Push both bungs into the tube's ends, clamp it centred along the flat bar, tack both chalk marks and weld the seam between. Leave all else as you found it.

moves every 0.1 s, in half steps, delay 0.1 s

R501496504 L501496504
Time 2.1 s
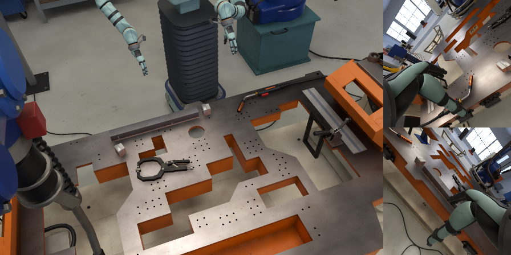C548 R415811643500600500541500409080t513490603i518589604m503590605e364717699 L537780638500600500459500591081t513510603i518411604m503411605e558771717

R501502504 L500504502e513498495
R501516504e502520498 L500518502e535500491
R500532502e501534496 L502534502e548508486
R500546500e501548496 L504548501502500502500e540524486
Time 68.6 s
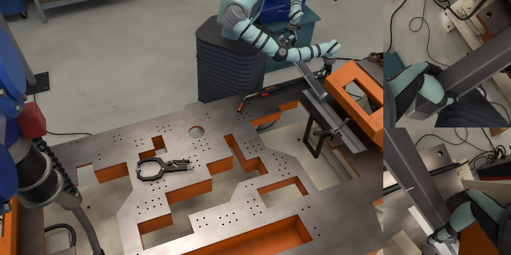C548 R665836630452576456570563534080t513490603i517589604m503589605e598789628 L635840714440568457438427471043t511484604i516428605m502427606e654794800

R431442471502482471500 L507490476
R422442465502478469500 L513492465
R419444461500478469500 L516492458500498498500e511522451
R422448458500480471500 L516492456498498498500e510522449
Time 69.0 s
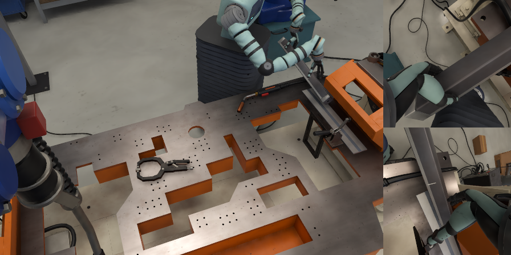C548 R650824622480585451577545546080t513490603i517589604m503589605e576796610 L637840707441568457438427470043t511483604i516428605m502427606e655798793

R433458448501482475500 L516494456e516514448
R446470433502486479500 L516494456e516510446
R457480419501488484500 L518492456e514506446
R464486411499490486500 L517492454497498496500e514504446
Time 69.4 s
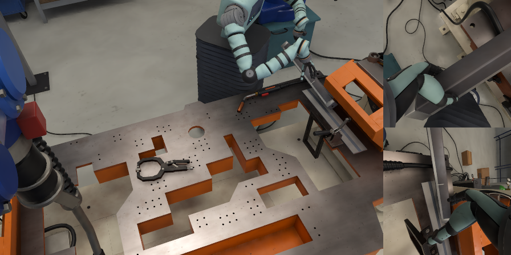C548 R639818608501587451577530556080t513490603i517589604m503589605e556797602 L641841696441568456438427471043t511483604i516428605m502427606e657801784

R468490409500492488500 L516492456e514504446
R471490406500492488500 L516492456e512504447
R479490406500492488500 L516492456e509502445
R488492409498494490500 L516492456498498498500e508500447
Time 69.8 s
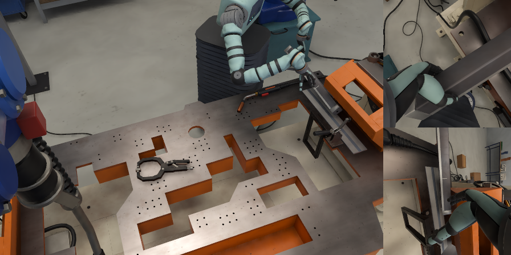C548 R634816587513587453576523561080t513490603i517589604m503589605e544796599 L644842686441568456438427471043t511483604i516428605m502427606e659803774

R500494408499496494500 L516492456e508500447
R512494408 L518492456e506498446
R519494409 L518492458e504498446
R521494410 L516492458497498496500e504496448
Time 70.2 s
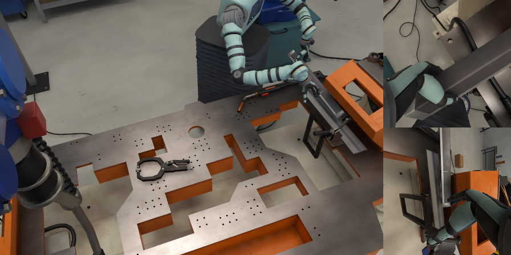C548 R636816565516587453575520563080t513490603i517589604m503589605e549792597 L647843675441567455438427471043t511483604i516428605m502427606e659803764

R518496417 L514492456e504496448
R516494427 L514492456e501494445
R512492449 L516490458e499492445
R506492470 L516490458500498498500e498492447
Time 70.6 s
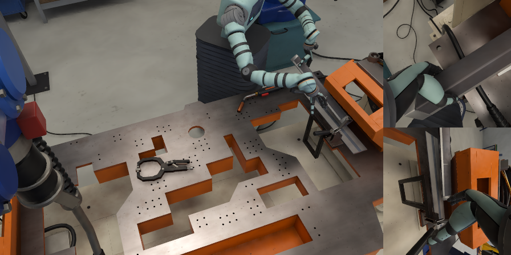C548 R641816548516587453575520563080t513490603i517589604m503589605e560786596 L651844665442567454438427471043t511483604i516428605m502427606e659803754

R502494489 L515490460e498492449
L513492465498498498500e499490453
L509490476e499490464
L505488485e498492472
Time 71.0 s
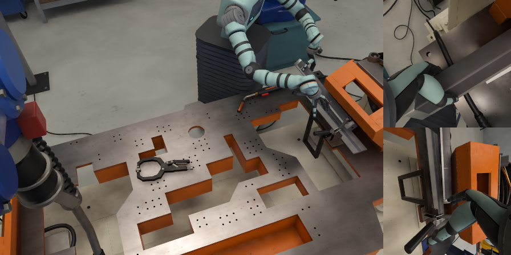C548 R641816546516587453575521563080t513490603i517589604m503589605e562784595 L653845657442567453439426471043t511483604i517428605m502427606e658802747

L503488495e500494480
Le501494485
hold
hold
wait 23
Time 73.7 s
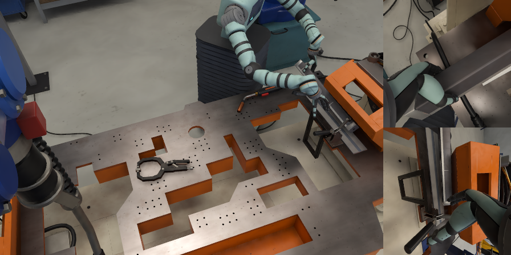C548 R641816546515587453575521563080t513490603i517589604m503589605e562784595 L654845655443567452438427471043t511483604i516428605m502427606e658802746

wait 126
L502488500500500498500
L505488493500502498500
L507488484500506498500
L509488476500506498500
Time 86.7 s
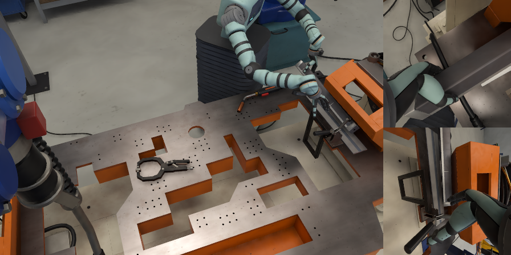C548 R641816546515587453575521563080t513490603i517589604m503589605e562784595 L655845653442567454438427473043t511483604i516428605m502427606e658802743

L512488469500506498500
L514488467
L513488465
L513488465
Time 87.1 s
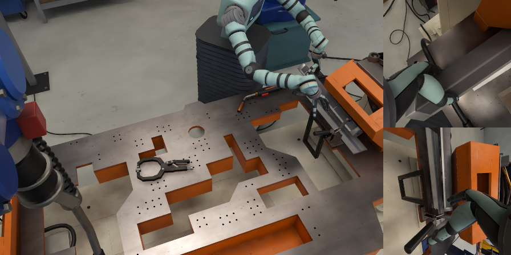C548 R641816546515587453575521563080t513490603i517589604m503589605e562784595 L657846645440567456437427475043t512483604i516427605m502427606e656799734

L512488467
L511488473
L507488482
L504486491
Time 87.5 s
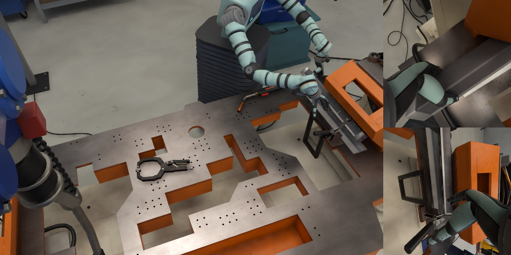C548 R641816546515587453575521563080t513490603i517589604m503589605e562784595 L660846638440567456437427475043t512483604i516427605m502427606e655796727

L502486498
hold
hold
hold
hold
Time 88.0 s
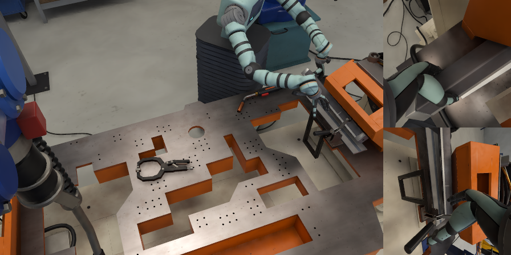C548 R641816546515587453575521563080t513490603i517589604m503589605e562784595 L660846637441567455437427475043t512483604i516427605m502427606e654796726

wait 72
R497490505 L501484504
R497490505500500498500e512504498 L501482504e508498490
Re509514492 Le515510493
R497494505e510522488 Le519522494
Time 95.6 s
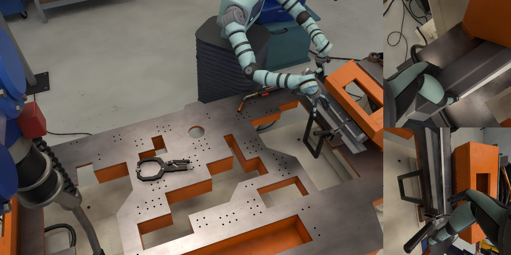C548 R641816546516587453575520563080t513490603i517589604m503589605e561786594 L660846637441567455437427475043t512483604i516427605m502427606e656797726

Re509524486 Le523526493
Re511528484 Le527528491
Re511526484 Le526526489
R496492503e513524485 L501484504e524522489
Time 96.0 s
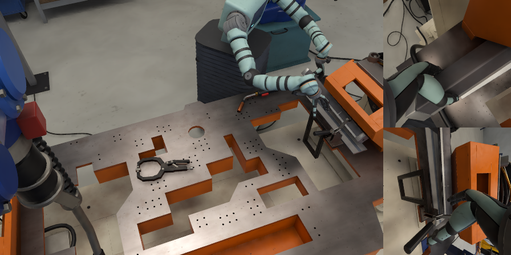C548 R641816546516587453575521563080t513490603i517589604m503589605e561793591 L660846637441567455437427474043t512483604i516427605m502427606e662805727

R496494503e514520489 L501486504e518518488
R497496505e513514493 Le510514488
Re514506497 L499486504
L499486504
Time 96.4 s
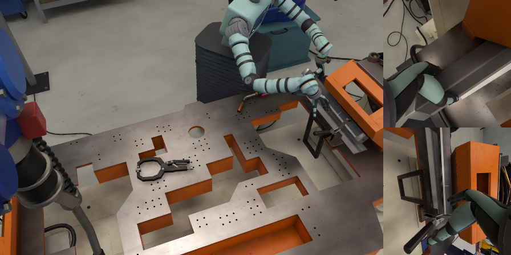C548 R642816546516587453575520563080t513490603i517589604m503589605e561797588 L660846637441567455437427475043t512483604i516427605m502427606e665810726

hold
hold
hold
R497496505
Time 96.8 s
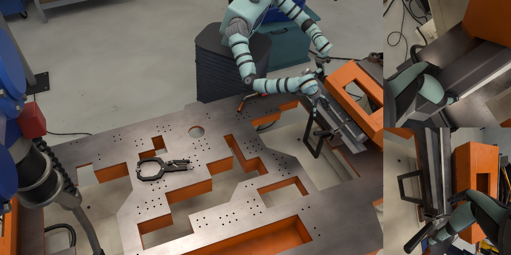C548 R641816546516587453575520563080t513490603i517589604m503589605e561797588 L660846637441567455437427475043t512483604i516427605m502427606e664809726

hold
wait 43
L502486500500502498500
L503486493500504498500
L506486480500506498500
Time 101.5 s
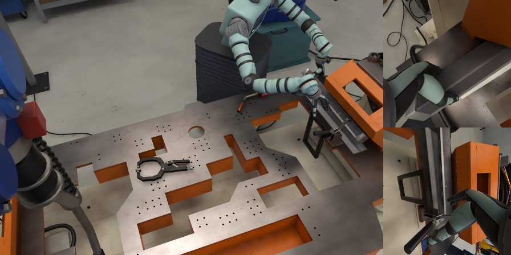C548 R641816546516587453575520563080t513490603i517589604m503589605e561797588 L660846637440567456436427475043t512483604i516427605m502427606e664809725

L510488469500506498500
L511490465498504498500
L511492465
L511492471497502496500
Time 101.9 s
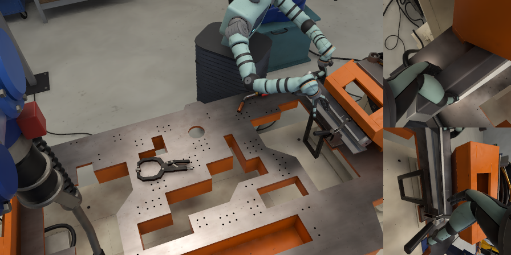C548 R641816546516587453575520563080t513490603i517589604m503589605e561797588 L662847629439567458436427478043t513483604i516427605m502427606e661805717

L508492478497500495500
L506496487498498490500
L501498494499496486500
L496500499500496482500
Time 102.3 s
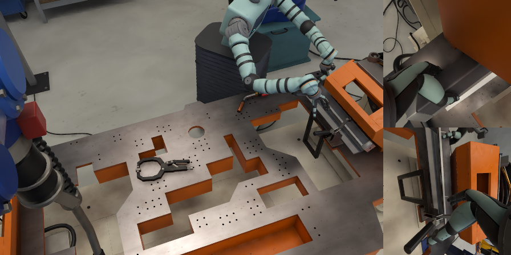C548 R641816546516587453575520563080t513490603i517589604m503589605e561797588 L664849624442569457433429478043t513483604i516427605m502427606e659804713

L490498502502496477500
L488494502505496473500
L488492502506498470500
L488490502508500470500
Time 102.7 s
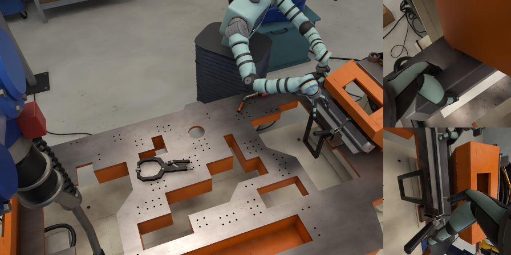C548 R641816546516587453575520563080t513490603i517589604m503589605e561797588 L663851623456579458422443474043t512483604i516427605m502427606e657804711

L488490502510500469500
L488492502510500469500
L488492502509500472500
L488494502509500472500
